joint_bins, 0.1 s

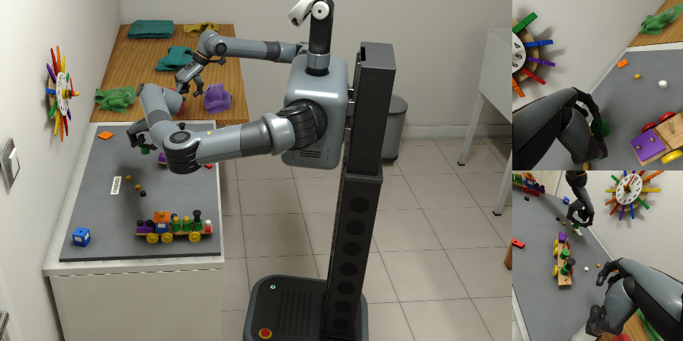R joints 3 74 3 122 84 -66 -10, 511 -324 147, 0 0 -100, 76 65 0, 21, tips 17 20 107, 26 72 109, 6 44 75, -13 40 66. L joints 73 40 -66 92 -130 72 -117, 588 -21 105, 0 0 -100, -99 11 0, 12, tips 17 -26 108, 25 -64 110, 6 -45 63, -13 -42 57. Torso joints 612. Base. Camera 28 1480 1073, 10 -83 -55, -99 -14 3

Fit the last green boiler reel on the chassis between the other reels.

128 128 128 128 128 128 128 58 128 128 128 128 128 128 128 128 128 128 128 128 133 119 127 127 127 134 134 0 128 128 128 128 128 128 128 128 128 128 128 128 128 128 128 128
